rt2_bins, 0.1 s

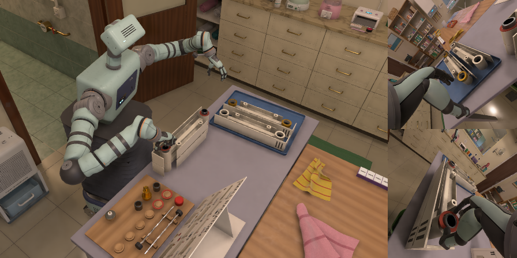R 419 -210 971, 0 0 -100, 64 77 0, 25, tips 14 14 91, 13 65 91, 5 37 53. L 464 325 1014, 0 0 -100, -98 18 0, 66, tips 13 0 104, 18 -79 105, 3 -78 106. Base. Camera 821 -1034 1968, -23 68 -69, 93 36 4

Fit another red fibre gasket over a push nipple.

0 128 128 126 128 128 128 225 128 128 128 128 128 128 128 128 128 128 128 128 128 128 128 47 128 128 128 128 128 128 128 128 128 128 128 128
